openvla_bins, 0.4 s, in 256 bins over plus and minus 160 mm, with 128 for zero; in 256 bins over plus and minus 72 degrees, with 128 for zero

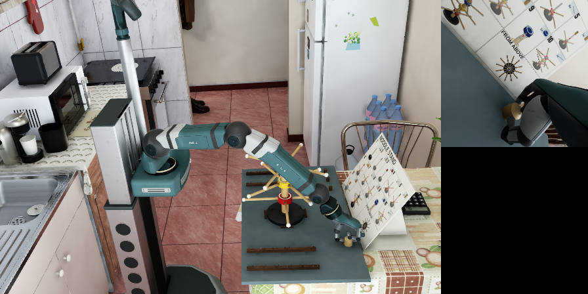R 476 355 1660, 5 94 34, 99 -1 -14, 14, tips 17 26 106, 17 66 108, 6 43 71. Base. Camera 1192, -8 -87 -50

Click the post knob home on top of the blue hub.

128 128 128 128 128 128 28 128 127 128 128 128 128 128 129 126 128 128 128
